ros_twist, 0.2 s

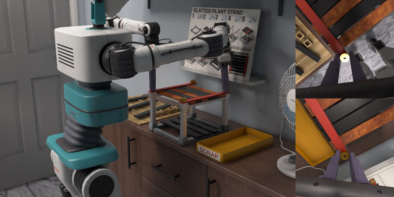R 614 -103 212, 16 1 -99, 55 83 10, 26. L 363 103 208, 0 0 -100, -44 -90 0, 25. Base. Camera -528 -1361 642, 49 83 -27, 86 -51 -2

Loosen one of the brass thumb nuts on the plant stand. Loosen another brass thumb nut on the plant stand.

right_twist: {linear: {x: -0.004, y: -0.001, z: 0.002}, angular: {x: -0.32, y: -0.02, z: 2.06}}
right_gripper: {position: 0.023}
left_twist: {linear: {x: 0.000, y: 0.000, z: 0.000}, angular: {x: 0.00, y: 0.00, z: 2.11}}
left_gripper: {position: 0.024}
cmd_vel: {linear: {x: 0.000, y: 0.000}, angular: {z: 0.00}}
